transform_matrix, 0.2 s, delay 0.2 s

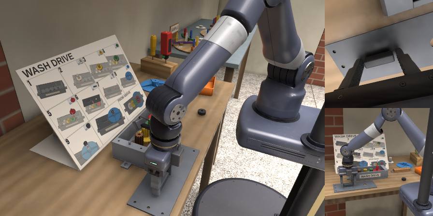R 310 453 20, 0 0 -100, 0 -100 0, 66. Base. Camera 154 855 493, 33 -79 -51, -91 -41 4
matrix: 1.000 0.001 -0.002 0.310 0.001 -1.000 -0.002 0.453 -0.002 0.002 -1.000 0.020; gripper: 0.066
base: 0.000 0.000 0.000

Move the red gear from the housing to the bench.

matrix: 0.991 0.135 -0.002 0.320 0.135 -0.991 -0.002 0.433 -0.002 0.002 -1.000 0.068
